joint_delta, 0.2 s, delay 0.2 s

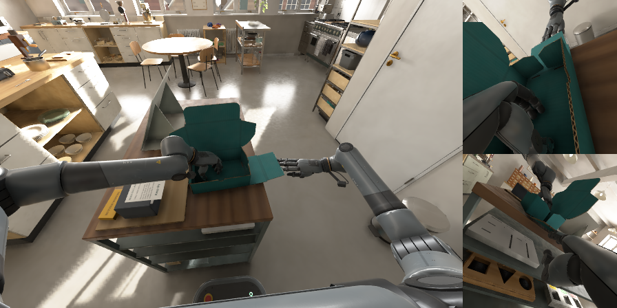R joints 11 48 -4 78 109 -79 -82, 521 -327 810, 11 41 -91, 26 87 42, 49, tips 28 82 94, 33 143 97, 6 153 101, -22 146 95. L joints 64 61 -83 117 61 -37 22, 524 43 879, 0 0 -100, -54 84 0, 43, tips 17 -17 124, 26 -77 125, 6 -77 124, -15 -77 121. Torso joints 655. Base. Camera 127 -8 1411, 69 -6 -72, -9 -100 0

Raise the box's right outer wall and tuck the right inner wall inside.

R521518501561510477558499t500500499i500500500m500499503r500501498 L489493493489490507500502t501500500i500498501m500499501r500500500 T499 B500500500
